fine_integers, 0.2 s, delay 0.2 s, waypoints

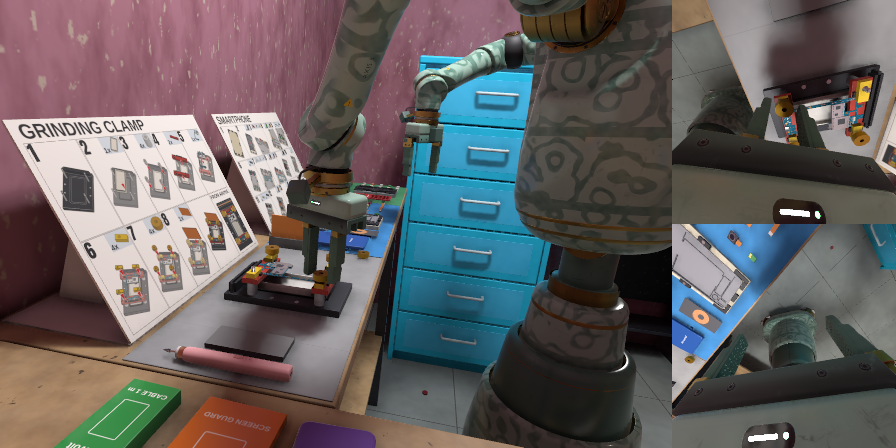R 446 -44 149, 0 0 -100, 0 -100 0, 110. L 225 520 67, 1 0 -100, 99 12 1, 35. Base. Camera -208 950 310, 67 -70 -27, -71 -70 7
44565,-4370,14932,31413,5,-21,11000,22523,51967,6730,20789,23397,63,3535,0,0,0

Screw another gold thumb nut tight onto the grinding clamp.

44583,-4385,14941,31413,5,-13,11000,22507,51972,6744,11183,29257,-9,3534,0,1,3
